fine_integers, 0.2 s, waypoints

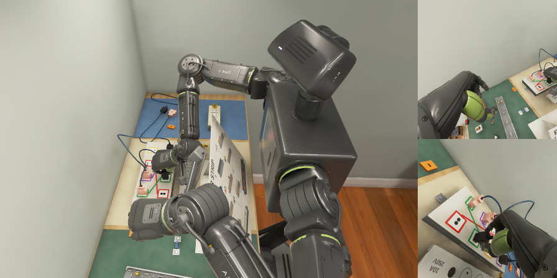R 438 -137 888, 2 -34 -94, 100 1 2, 12, tips 14 28 124, 15 65 125, 6 45 63, -10 43 56, -22 42 51. L 368 249 1201, 1 -32 -95, -100 5 -3, 29, tips 15 -16 124, 15 -77 125, 6 -43 74, -10 -40 66, -22 -39 60. Base. Camera 246 577 1768, 2 -72 -70, -100 -4 1
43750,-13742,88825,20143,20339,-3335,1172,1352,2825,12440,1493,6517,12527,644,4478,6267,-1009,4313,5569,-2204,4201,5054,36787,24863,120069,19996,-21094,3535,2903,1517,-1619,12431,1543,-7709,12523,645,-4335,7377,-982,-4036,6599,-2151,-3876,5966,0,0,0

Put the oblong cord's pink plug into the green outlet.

43748,-13665,88782,20191,20306,-3345,0,1702,4976,11690,1893,4367,11777,643,4487,6272,-1022,4334,5561,-2154,4151,5154,36781,24861,120066,19996,-21099,3530,2914,1503,-1630,12431,1540,-7705,12525,646,-4336,7388,-988,-4039,6614,-2130,-3873,5963,-22,-22,-2
